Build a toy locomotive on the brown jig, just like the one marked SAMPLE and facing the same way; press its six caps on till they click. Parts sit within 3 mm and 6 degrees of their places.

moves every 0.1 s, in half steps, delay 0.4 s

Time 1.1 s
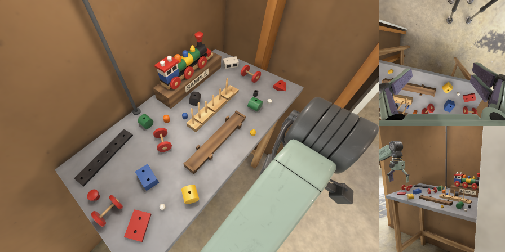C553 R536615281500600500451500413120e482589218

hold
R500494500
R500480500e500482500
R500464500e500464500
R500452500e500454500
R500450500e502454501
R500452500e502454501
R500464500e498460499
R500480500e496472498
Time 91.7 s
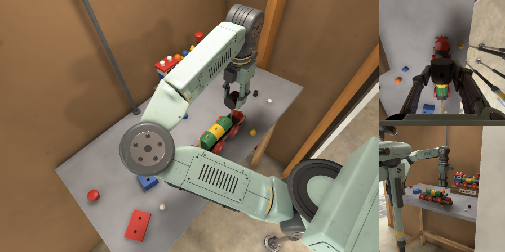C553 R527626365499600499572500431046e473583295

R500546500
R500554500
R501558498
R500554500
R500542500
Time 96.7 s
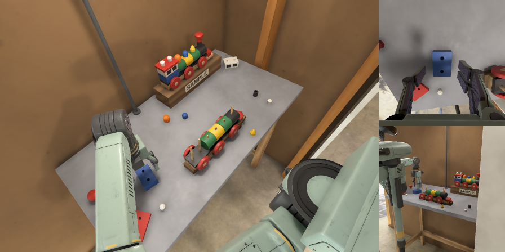C553 R450650315500600500582500557072e478600230

R500530500
R500544500
R500546500502500501467
R500532500
R500514500
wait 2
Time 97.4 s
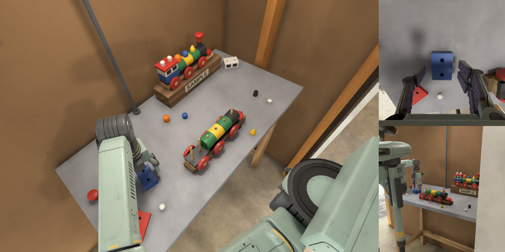C553 R450655315500600499582500557072e478603230

R500500500
hold
hold
hold
hold
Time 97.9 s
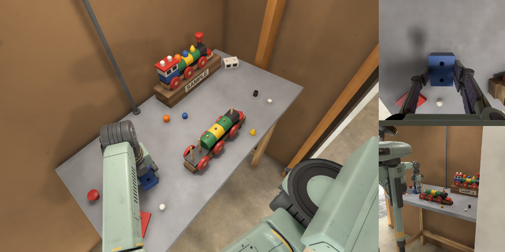C553 R450660315500600500582500557050e478605229

R500488500500502500500
R504472502500504500500
R517456506500514500500
R530446511498528499500e498484508
R548434517498542499500
R560426523500554500500
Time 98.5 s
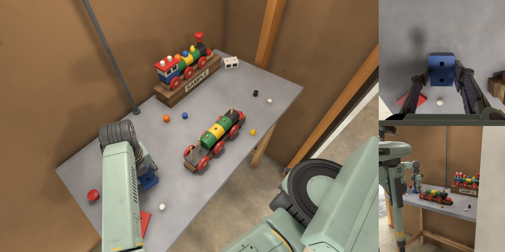C553 R450657315500600501583500555049e478604229

R570416525500564500500e507444517
R576408526499568497500e509434522
R576412526499566497500
R570420525501564498500
R568442525501562498500
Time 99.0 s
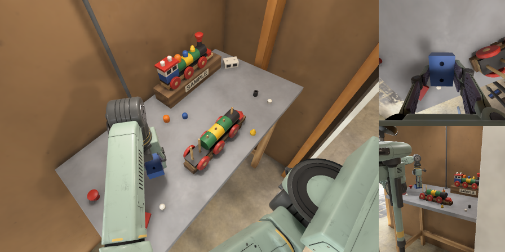C553 R461641319499600500597501523049e478599231

R565470523499558497500
R562492524498556499500
R560504523500554500500
R548508517500544500500e493496519
R532508511501530498500e507478504
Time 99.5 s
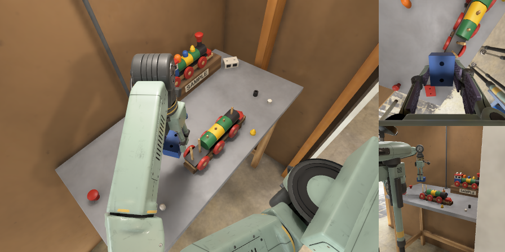C553 R482621326500600500592500460049e477588240

R517504506501514498500e510480498
hold
R500500500
R500500500500500500500
hold
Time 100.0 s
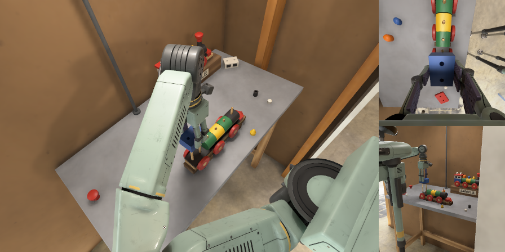C553 R493623329500600500573500432049e475587244

hold
hold
R500510500
R500520500500502500500
R500522500
R500520500
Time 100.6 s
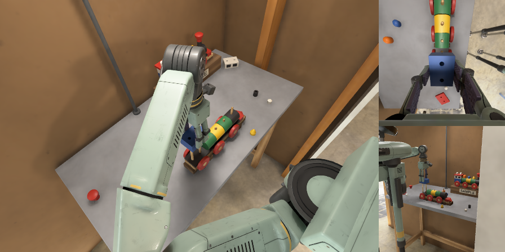C553 R493623330500600500573500432049e476586244

R500526500
R500538500
R500550500
R500556500
R500558500
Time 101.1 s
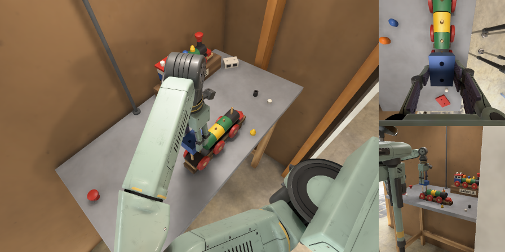C553 R493629330500600500572500431049e475589244

R500556500
R500542500
R500528500
R500514500
hold
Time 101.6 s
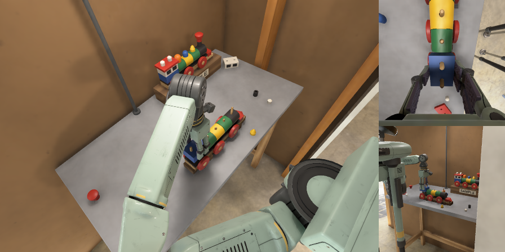C553 R493642330500600500572500431049e473595243

hold
R500502500500500500511
hold
hold
hold
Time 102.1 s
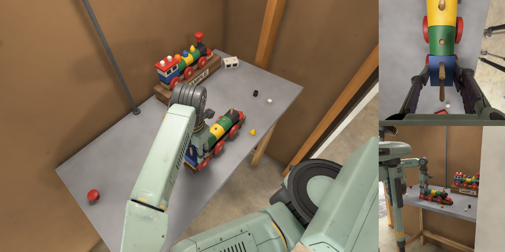C553 R493647330500600500572500431049e473598242

R500496500
R500486500
R500470500
R500444500
R499422502500500500490
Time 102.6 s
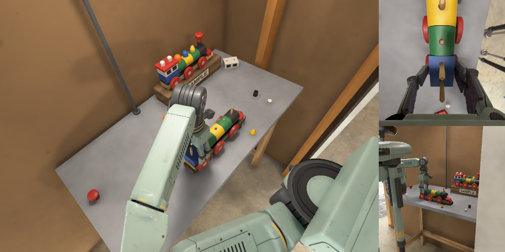C553 R493647330500600500572500431061e473598242

R497418505
R490432515
R474452539
R461474561
R454502575
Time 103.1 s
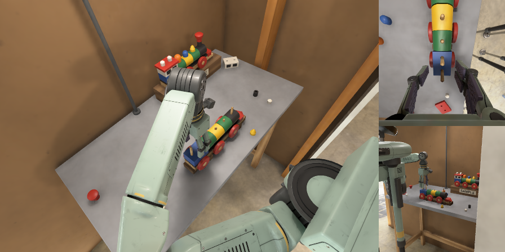C553 R493634330500600501572501431057e474593243

R450526580
R448548584
R442560590
R441566593
R442566592
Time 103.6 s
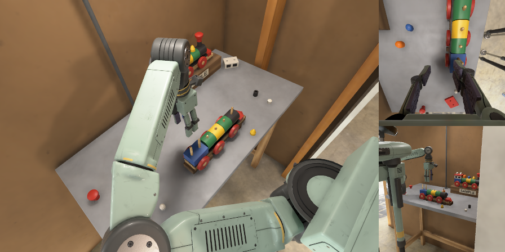C553 R485626344501600500572499431051e472587255

R444562586
R450556578
R460546563
R472534544
R484518523
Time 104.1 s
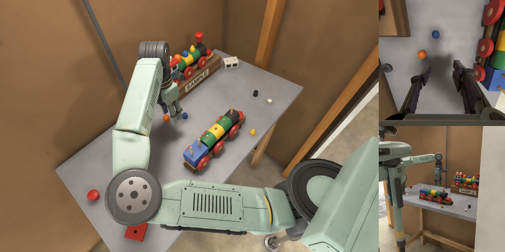C553 R469643369501600499572499431051e467595280

hold
R499502502
hold
hold
hold
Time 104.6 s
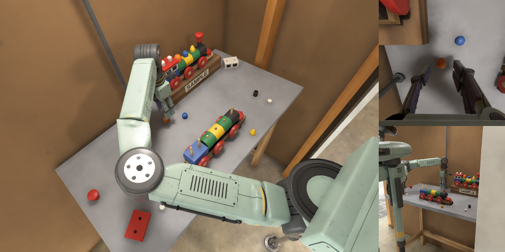C553 R462650380500600500572500431051e466599290

hold
R500510500
R498524499
R498540499
R498548499
R500544500
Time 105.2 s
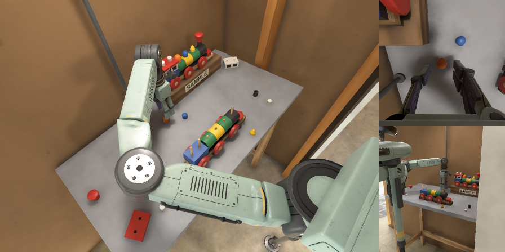C553 R463651380500600500572500431051e466599290

R501534498500500500466
R500520500
R500508500
R500502500
hold
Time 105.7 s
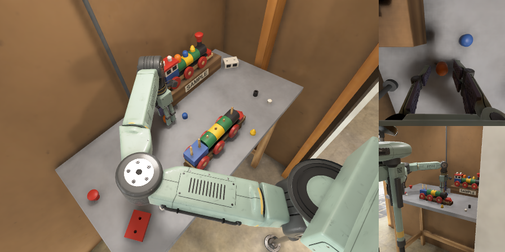C553 R462661380500600500572500431051e465604289

hold
hold
hold
hold
hold
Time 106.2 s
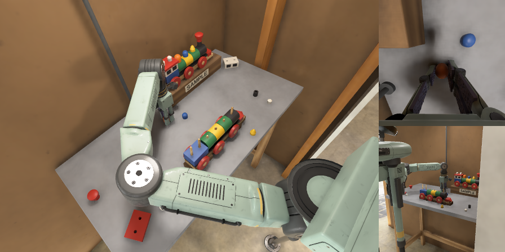C553 R462663379500600500572500431026e465605289

R501486498
R507470495
R524456478
R544446459
R564436442
R576430431
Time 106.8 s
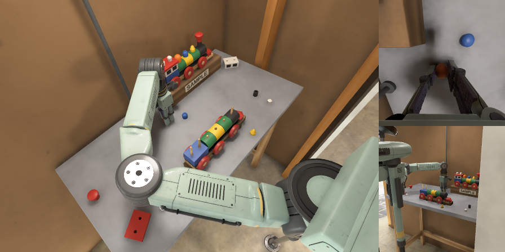C553 R463661379500600500572500431026e465605289

R581430426
R582432424
R583430423
R581432426
R576450432
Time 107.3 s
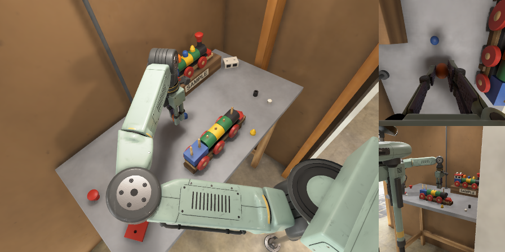C553 R479643364499600501572502431026e467594274

R565474441
R549504455
R536522468
R520522483
R507512495
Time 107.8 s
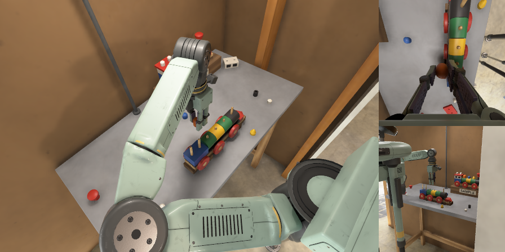C553 R499629345499600501572501431026e471586260

hold
R500500500
hold
hold
hold
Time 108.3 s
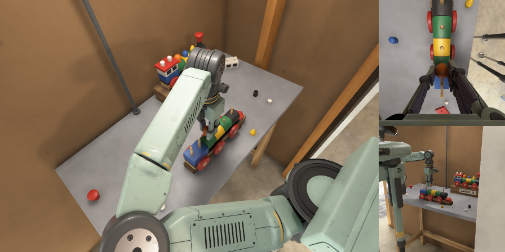C553 R504633341500600500572500431026e472587257

R500510500
R500518500
R500520500
R500518500500498500500
R500516500
R500516500
R500516500
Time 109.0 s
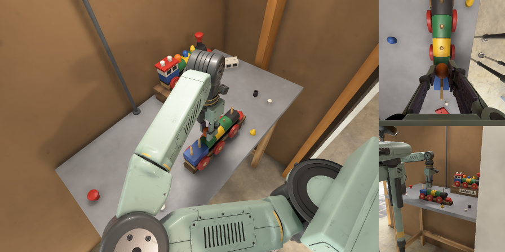C553 R504635341500600500572500431026e471588257

R500516500
R500512500
hold
R500512500
R500510500
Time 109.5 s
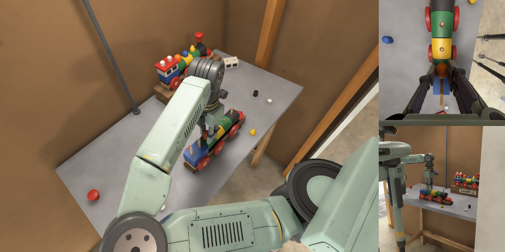C553 R504639341500600500573500431026e471589257

R500508500
R500504500
R500502500
hold
hold
R500502500500500500512
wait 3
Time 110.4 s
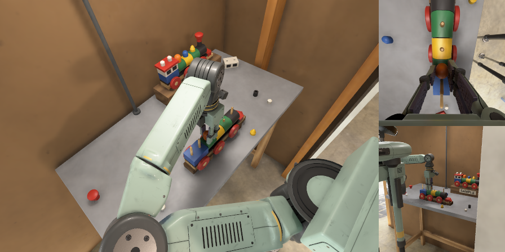C553 R504639341500600500573500432026e471589257

hold
hold
R500492500
R500478500
R498460504500500500508
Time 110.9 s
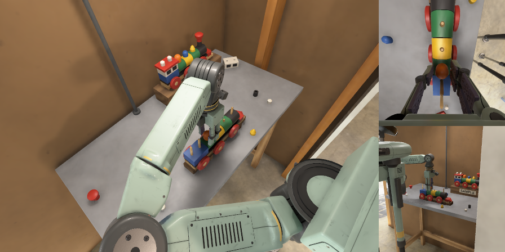C553 R504640341500600500573500431038e471590257

R496444509
R486446529
R471464555
R459492574
R456518581
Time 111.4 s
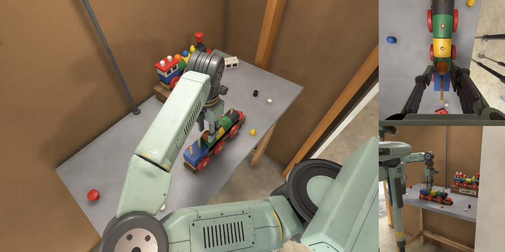C553 R503634341500600500573500432041e471588257

R455544583
R455566587
R453580591
R453582586
R458572575
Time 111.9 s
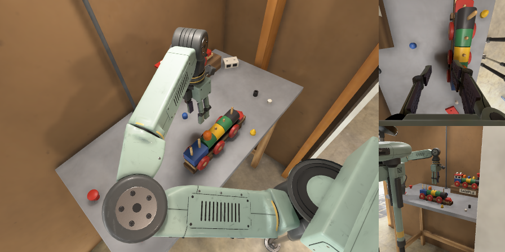C553 R495630357501600500573499431046e471585270

R470556557
R481536538
R492516516
R497504505
hold
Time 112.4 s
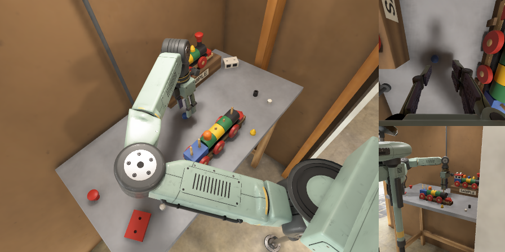C553 R484648379501600499573499432046e468594289

R500502500
hold
hold
hold
R500510500
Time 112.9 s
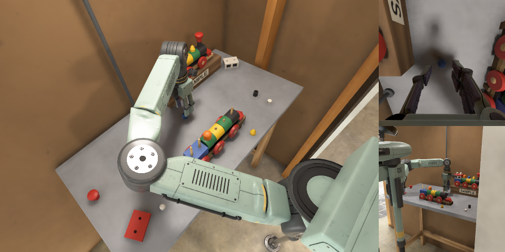C553 R482652383500600500573500431046e468596293

R500520500
R498536499
R499544497
R501540498
R500530500500502500467
R500516500
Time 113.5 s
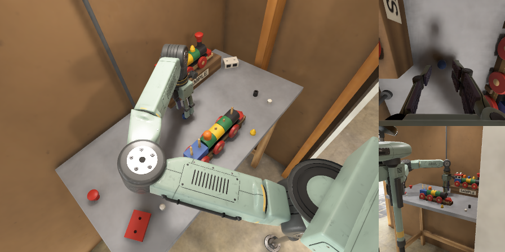C553 R482656382500600500573500431046e467598293

R500508500500500500500
hold
hold
hold
hold
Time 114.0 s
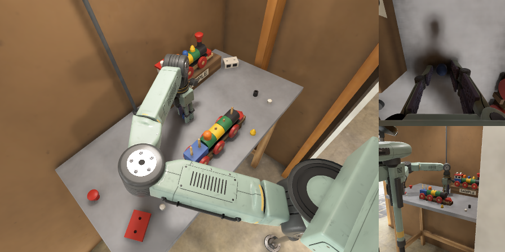C553 R482663382500600500572500431033e466601293

hold
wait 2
R501486498
R505468494
R523450476
R540436455
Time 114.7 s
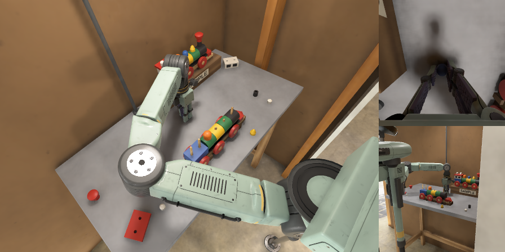C553 R482663382500600500573500431022e466601293

R556422436
R565416427
R568418424
R568422424
R565436427
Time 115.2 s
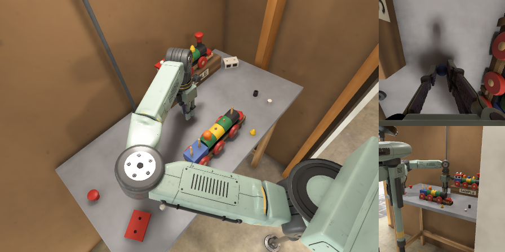C553 R486653377500600501572501431022e467596289

R559454433
R549488446
R536512460
R520518477
hold
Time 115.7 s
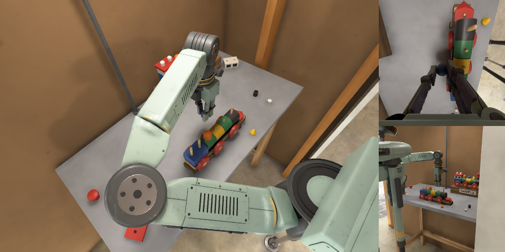C553 R505631356499600501572501431022e471583272

R503502499
hold
hold
hold
hold
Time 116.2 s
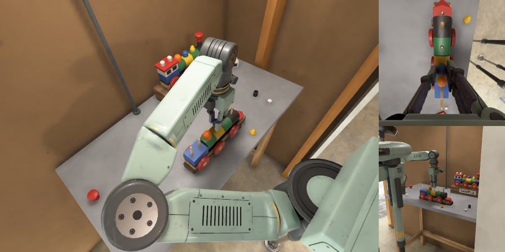C553 R511633349500600500573500431022e471584268

R500510500
R500520500
R500522500
R500518500
R500516500
R500516500
R500516500
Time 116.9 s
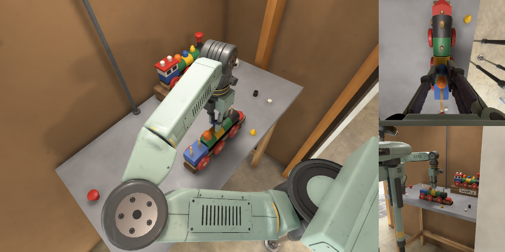C553 R511635349500600500573500431022e471584268

R500516500
R500512500
hold
hold
hold
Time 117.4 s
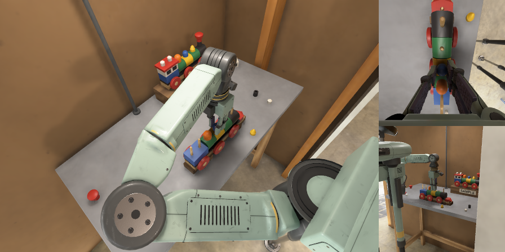C553 R511639349500600500573500431022e470586268

R500506500
R500504500
R500502500
hold
hold
R500502500498500499512
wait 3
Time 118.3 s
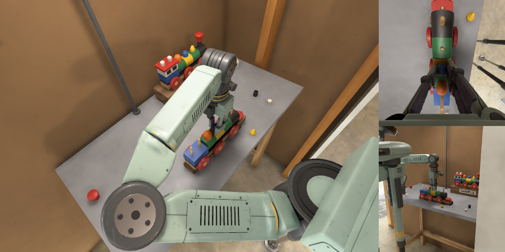C553 R511639349500600500572500431022e470586268

hold
hold
R500494500
R500482500
R504466502500500500509
R508452502
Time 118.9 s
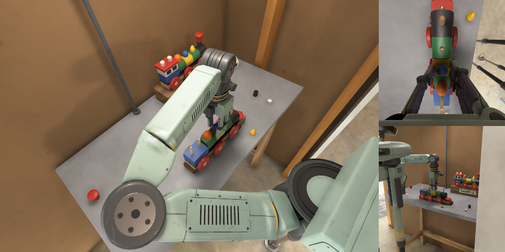C553 R511640349500600500572500431034e470586269

R526452506e505484522
R552466512e498496546
R575478519e502488563
R591480523500500500500e508486580
R588486521e509494585
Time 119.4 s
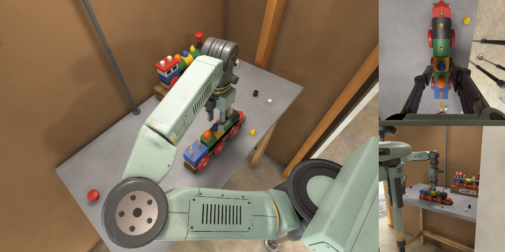C553 R512632349500600500573500431043e471583269

R573504518e506504574
R560530514e499528571
R558558513e499532566
R554580513e503526557
R543592512e504522546
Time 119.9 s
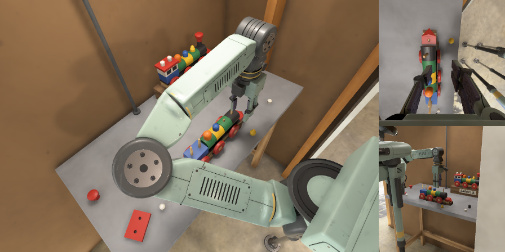C553 R533626354500600500572500431043e473581286

R528582507e502524532
R518564504e500520522
R510538503
R504516500
hold
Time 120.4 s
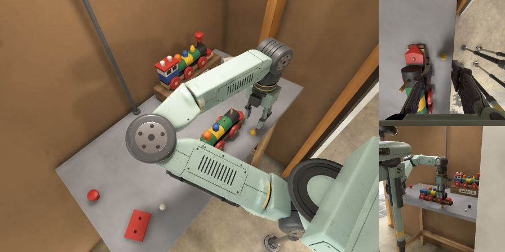C553 R547644357500600499572500431043e474586303

hold
R499500502
hold
hold
hold
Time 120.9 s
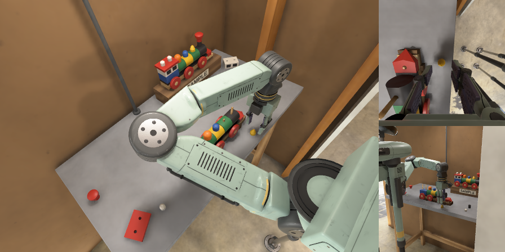C553 R548651357500600500572500431043e474589306

R500510500
R500522500
R500536500
R500546500
R499542502
R500530500502500501467
R500516500
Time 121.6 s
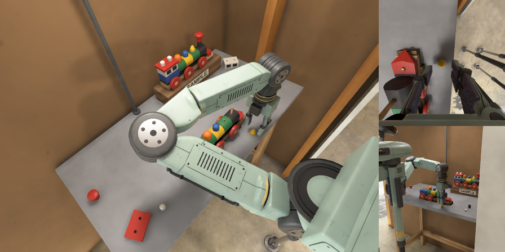C553 R548654357500600500572500431043e473590306

R500508500
hold
hold
hold
hold
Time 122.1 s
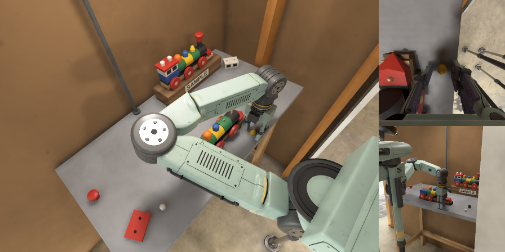C553 R548663357500600500572500431040e473593308

hold
hold
hold
R500486500
R498470499
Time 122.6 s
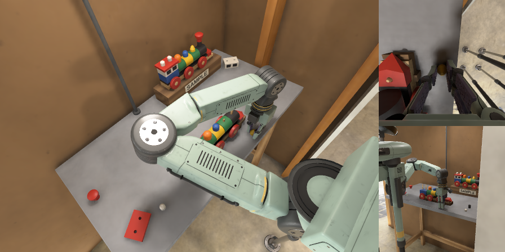C553 R548663357500600500572500431020e473594308

R490444493
R479420483
R466404470
R452404461
R443420470
R439442488
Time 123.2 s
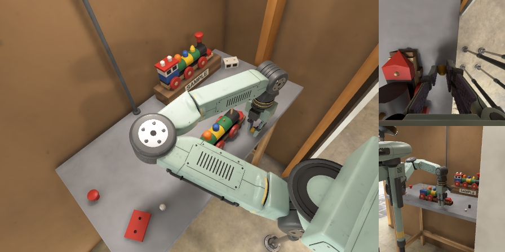C553 R547654356500600501572501431020e472589303

R427464513
R418482531e489524481
R427496531
R446504525
R471506515
